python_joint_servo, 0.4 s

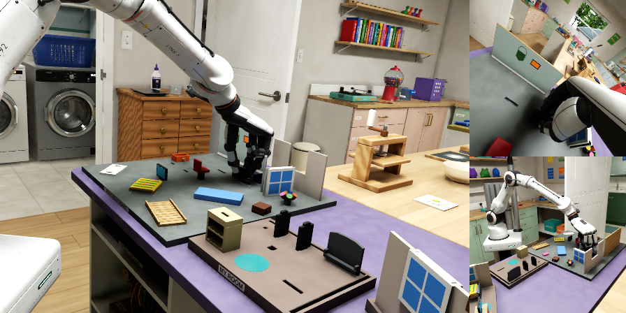R joints -54 32 87 -31 28 27, 516 592 55, 4 3 -100, 78 62 5, 20, tips 21 46 176, 34 87 178, 9 86 178, -14 57 94, -30 56 84. Torso joints 403. Base. Camera 473 -488 378, 2 97 -26, 100 1 10
arm.servo_j([-0.937, 0.555, 1.519, -0.546, 0.484, 0.474])
arm.gripper.move(0.020)
arm.move_thumb(0.021, 0.046, 0.176)
arm.move_index(0.034, 0.087, 0.178)
arm.move_middle(0.009, 0.086, 0.178)
arm.move_ring(-0.014, 0.057, 0.094)
arm.move_little(-0.030, 0.056, 0.084)
torso.move(0.403)
base.move(0.000, 0.000, 0.000)

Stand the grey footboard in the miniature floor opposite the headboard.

arm.servo_j([-0.936, 0.557, 1.517, -0.545, 0.484, 0.472])
arm.gripper.move(0.005)
arm.move_thumb(0.021, 0.051, 0.176)
arm.move_index(0.034, 0.079, 0.178)
arm.move_middle(0.009, 0.077, 0.178)
arm.move_ring(-0.014, 0.057, 0.093)
